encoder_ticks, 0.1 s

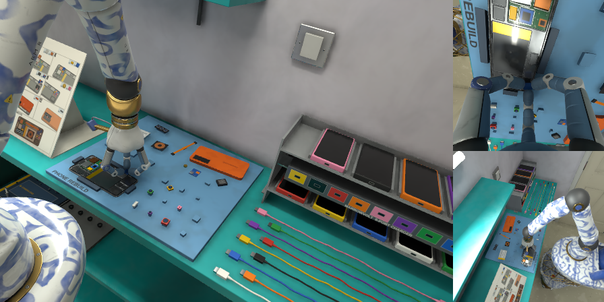R joints 8 27 19 125 -18 30 43, 425 55 834, 0 0 -100, 95 -31 0, 13, tips 0 -16 133, 12 7 133, -12 7 133. Torso joints 503. Base. Camera -34 -390 1375, 76 30 -57, 47 -87 17
2137,2357,2265,3470,1846,2392,2532,13,0,-16,133,12,7,133,-12,7,133,503,0,0,2048

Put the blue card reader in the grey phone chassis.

2022,2355,2243,3474,1873,2382,2690,0,0,-14,131,10,4,131,-9,5,131,503,0,0,2048
